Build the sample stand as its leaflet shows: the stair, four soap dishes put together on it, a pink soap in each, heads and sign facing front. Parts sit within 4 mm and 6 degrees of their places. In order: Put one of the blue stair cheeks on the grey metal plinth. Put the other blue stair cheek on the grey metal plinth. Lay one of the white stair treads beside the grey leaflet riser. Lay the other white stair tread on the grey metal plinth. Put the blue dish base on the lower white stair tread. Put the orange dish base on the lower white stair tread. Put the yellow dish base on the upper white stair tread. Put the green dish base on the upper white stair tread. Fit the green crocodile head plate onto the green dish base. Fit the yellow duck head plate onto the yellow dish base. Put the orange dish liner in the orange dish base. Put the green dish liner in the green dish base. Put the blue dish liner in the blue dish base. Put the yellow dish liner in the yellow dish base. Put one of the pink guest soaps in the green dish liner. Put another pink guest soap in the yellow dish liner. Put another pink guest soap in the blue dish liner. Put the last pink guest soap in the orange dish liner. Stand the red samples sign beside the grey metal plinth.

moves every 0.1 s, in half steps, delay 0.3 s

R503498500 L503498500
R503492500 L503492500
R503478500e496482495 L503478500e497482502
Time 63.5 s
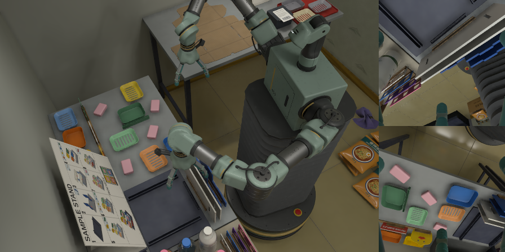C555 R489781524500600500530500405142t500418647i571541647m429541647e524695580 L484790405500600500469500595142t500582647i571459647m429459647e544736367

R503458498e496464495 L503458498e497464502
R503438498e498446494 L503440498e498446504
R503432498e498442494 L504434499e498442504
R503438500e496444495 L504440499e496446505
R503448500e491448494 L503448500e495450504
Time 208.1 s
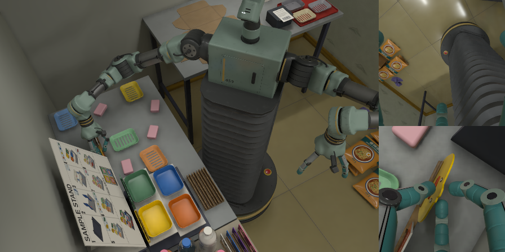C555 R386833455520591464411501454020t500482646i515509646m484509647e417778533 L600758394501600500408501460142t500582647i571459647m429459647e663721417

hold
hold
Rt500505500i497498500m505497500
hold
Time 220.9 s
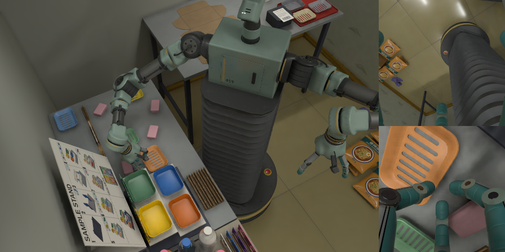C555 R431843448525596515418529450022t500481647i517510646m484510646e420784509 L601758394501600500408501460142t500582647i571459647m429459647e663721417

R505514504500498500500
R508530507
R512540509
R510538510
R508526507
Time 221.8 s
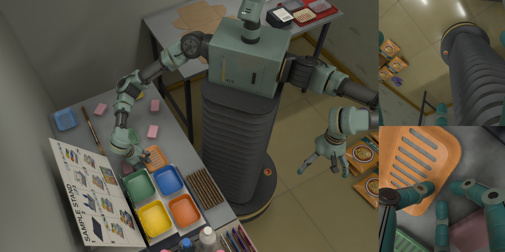C555 R432850449525596515419529450022t500481647i517510646m484510646e422787510 L601758394501600500408501460142t500582647i571459647m429459647e663721417

Rt500505500i496498500m503498500
hold
Rt500505500i496498500
Rt500505500i496498500m503498500
Rt500505500i496498500m503498500
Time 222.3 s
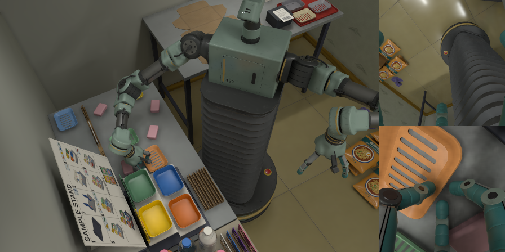C555 R433850449525596515419529450016t500485647i514508647m486509646e422788510 L601758394501600500408501460142t500582647i571459647m429459647e663721417

Rt500505500i496497500m503498500
Rt500499500i495497500m504498501
Rt500499499i495496499m504497500
Ri494496499m505496500
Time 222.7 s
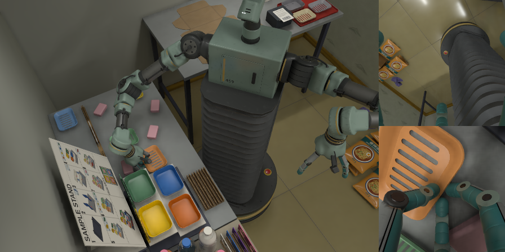C555 R433850449525596515419529450010t500489647i511507647m488507647e422788510 L601758394501600500408501460142t500582647i571459647m429459647e663721417

Ri495496499m506496499
Rt500502499i498498499m502498499
Rt500508496i492495494m508495494
Rt500515493i485491489m515491489
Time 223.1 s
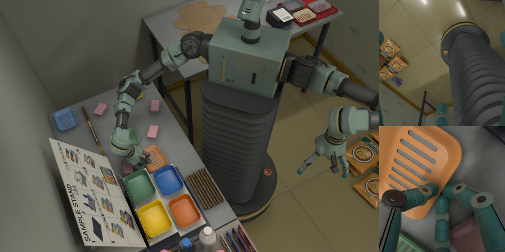C555 R433850449525596515419529450005t500486647i507505648m492505648e422788510 L601758394501600500408501460142t500582647i571459647m429459647e663721417

Rt500518490i480488485m520488485
R501488502500498500500m519489486
R502470503500494503500
R506448501498480504500
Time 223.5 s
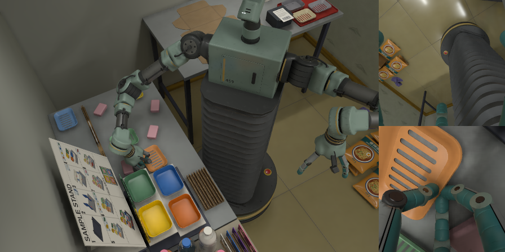C555 R433850449525596515419529450001t500488646i505504646m494504646e422788510 L601758394501600500408501460142t500582647i571459647m429459647e663721417

R514432499498462501500e484472479
R529424495500442500500e486470465
R546420491500428500500e490470450
R561424484500418500500
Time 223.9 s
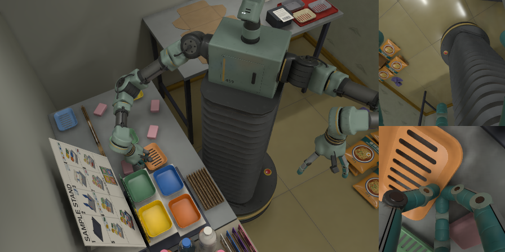C555 R433844449522596517423528442000t500489646i505504646m494504646e420785509 L601758394501600500408501460142t500582647i571459647m429459647e663721417

R571428478500416500500
R578436474502416499500
R581442468502416499500e505452404
R585450463502416499500e509444396
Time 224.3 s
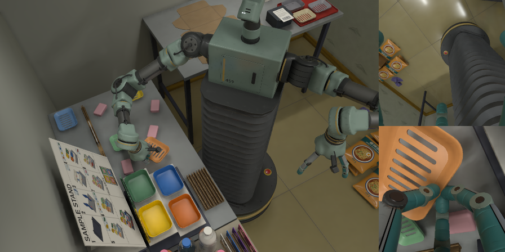C555 R442832447513596524454527416000t500489646i505504646m494504646e418780501 L601758394501600500408501460142t500582647i571459647m429459647e663721417

R585454460500414500500e516442392
R585460456500416500500e527446389
R582462453500416500500e538448388
R580466447502416499500e548458391
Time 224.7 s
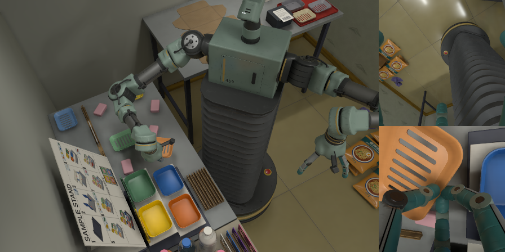C555 R455824441501596528497528404000t500489646i505504646m494504646e420771486 L601758394501600500408501460142t500582647i571459647m429459647e663721417

R578470444502416499500e556460395
R577476439500416500500e562470403
R573478434499416498500e567470409
R571482431499416498500e571484418
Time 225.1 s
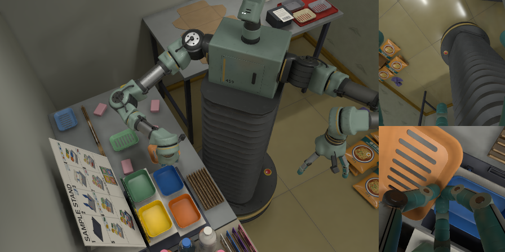C555 R468819432488596525542528414000t500489646i505504646m494504646e426764468 L601758394501600500408501460142t500582647i571459647m429459647e663722417

R566486428499416498500e570486427
R562490426500416500500e572500436
R556494422498416501500e571504444
R552498420498414501500e569518455
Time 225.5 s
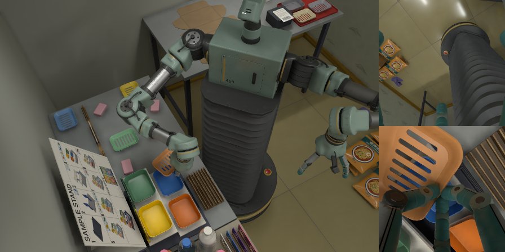C555 R479816421478596517577528442000t500489646i505504646m494504646e437760455 L601758394501600500408501460142t500582647i571459647m429459647e663721417

R547504417497414500500e565524463
R543514417499416498500
R536522418499418498500
R528530428500422500500
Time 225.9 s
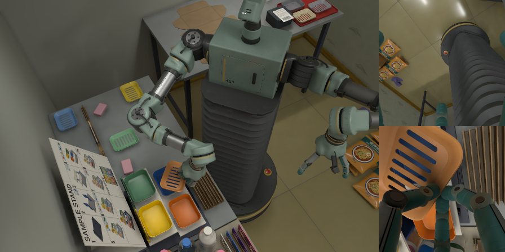C555 R488816407473596505595528484000t500489646i505504646m494504646e448761446 L601758394501600500408501460142t500582647i571459647m429459647e663721417

R518536441498430501500
R510536460498444501500
R505534476497458500500
R502524489497472500500
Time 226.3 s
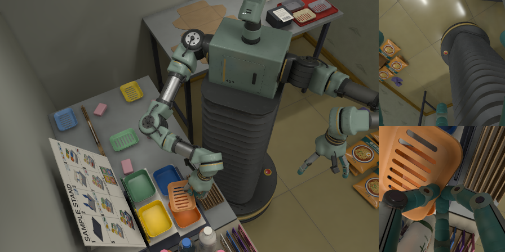C555 R493820395473596495594527522000t500489646i505504646m494504646e455768445 L601758394501600500408501460142t500582647i571459647m429459647e663721417

Re514530512
hold
hold
R500498503
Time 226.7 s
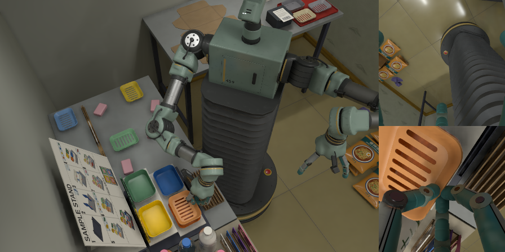C555 R494825390476596488586527544000t500489646i505504646m494504646e460779448 L601758394501600500408501460142t500582647i571459647m429459647e663721417

hold
R500498503
R497504502504500495500
R494510502508502491500
R494518502508502491500
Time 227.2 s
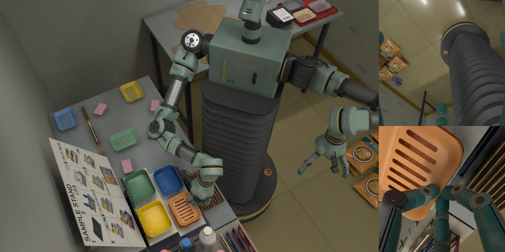C555 R494826390475596487585528544000t500489646i505504646m494504646e461780448 L601758394500600500408501460142t500582647i571459647m429459647e663721417

R495520504505502494500
R498516504
hold
hold
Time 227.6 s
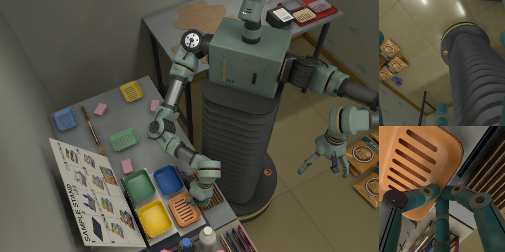C555 R494827390479597491587523544000t500489646i505504646m494504646e461781448 L601758394500600500408501460142t500582647i571459647m429459647e663721417

hold
hold
Rt500516492m518489487
Rt500511494i488492491m512492491
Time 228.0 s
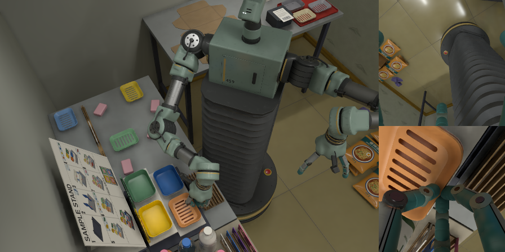C555 R494829390480598491587522544000t500489646i505504646m494504646e461782449 L601758394500600500408501460142t500582647i571459647m429459647e663721417

Rt500503498i499499497m501499497
Rt500497500i507503501m494503501
Rt500497500i507504501m493503501
Ri507503502
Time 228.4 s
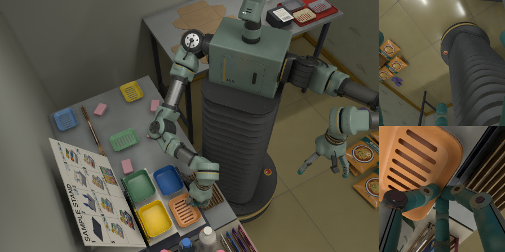C555 R494829390480598491587522544001t500488646i505504646m494504646e461782449 L601758394500600500408501460142t500582647i571459647m429459647e663721417

R500496503
R502482503
R506470505
R508458507
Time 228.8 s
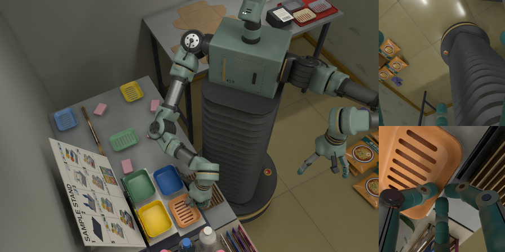C555 R494830390480598492587522544013t500485646i512507646m488507646e461782449 L601758394501600500408501460142t500582647i571459647m429459647e663721417

R508458507
R504468505
R501482504
hold
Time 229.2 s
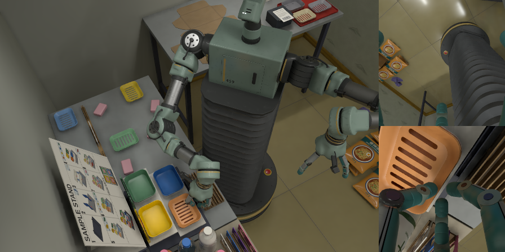C555 R494827390480598491587522544014t500485646i513507647m487507646e461780448 L601758394501600500408501460142t500582647i571459647m429459647e663721417

hold
hold
hold
hold
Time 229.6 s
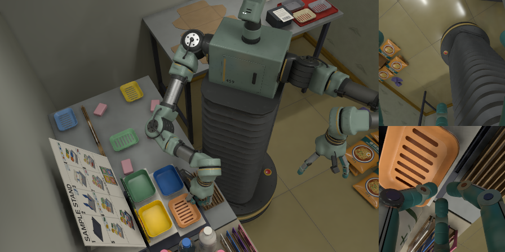C555 R495823390480598491587522544014t500485646i513507647m487507646e460777447 L601758394501600500408501460142t500582647i571459647m429459647e663721417

hold
R498496504
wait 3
R496484518500508500500t500496500i503502500m496502500
R491474537500516500500
R478468564498528501500
R465474589498536501500
R444482615500546503500e409456539
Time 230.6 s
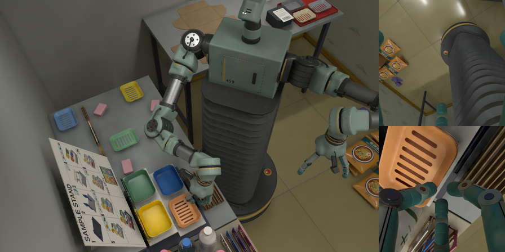C555 R495822391480598492588522542018t500483646i514508647m486508646e459776447 L601758394501600500408501460142t500582647i571459647m429459647e663721417

R426490634501554502500e397458556
R410500643501562502500e392462572
R400506646501564502500e392470589
R391512641502566503500e397478603
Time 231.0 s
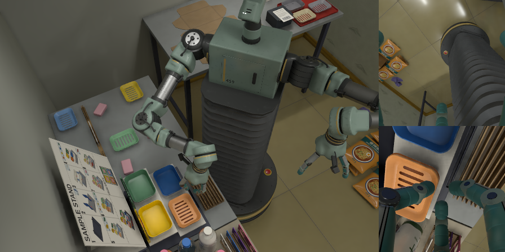C555 R487818408477597496595523520022t500481646i516509647m483509646e444768452 L601758394500600500408501460142t500582647i571459647m429459647e663721417

R384516635502564503500
R378522627502564503500
R373526621502564503500
R367530613502564503500
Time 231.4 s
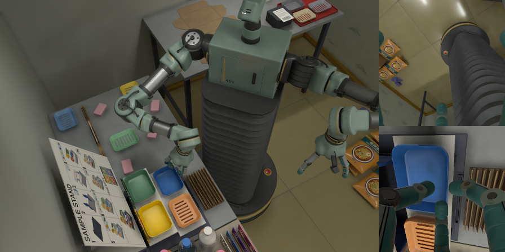C555 R470820431476597504596525485022t500481646i516509647m483509646e426763468 L601758394500600500408501460142t500582647i571459647m429459647e663721417

R363534607501564504500e440496653
R358540598501564504500e455500652
R356544592501562504500
R360548581502560503500
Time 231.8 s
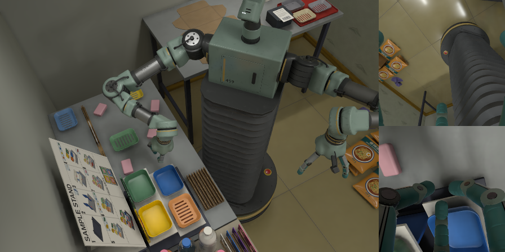C555 R449825449478597513584526453022t500481646i516509647m483509646e413762491 L601758394500600500408501460142t500582647i571459647m429459647e663721417

R370552571502556503500
R391554555501548502500
R413554544500540503500
R439548532500530503500
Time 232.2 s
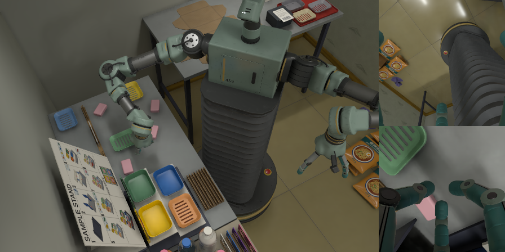C555 R429832461481596521566528430022t500481646i516509647m483509646e409761509 L601758395500600500408501460142t500582647i571459647m429459647e663721417

R460540523500524503500
R480524513
hold
R500502503500502500500
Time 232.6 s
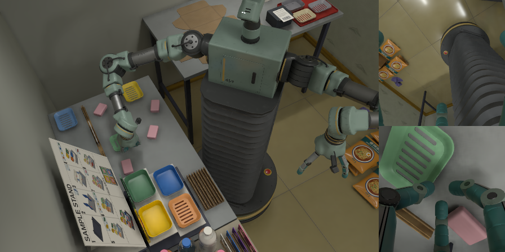C555 R415841469486596525547529417022t500481646i516509647m483509646e409762519 L601758394501600500408501460142t500582647i571459647m429459647e663721417

hold
hold
hold
hold
hold
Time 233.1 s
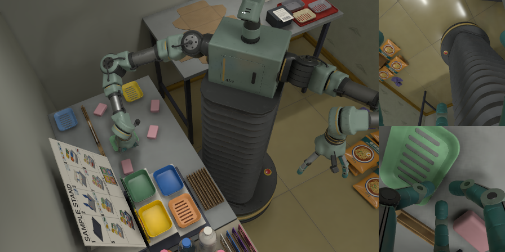C555 R414843469487596526544529415022t500481646i516509647m483509646e409762519 L601758394501600500408501460142t500582647i571459647m429459647e663721417

R503498500
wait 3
R498514504
R496530508
R496540511
R494538512
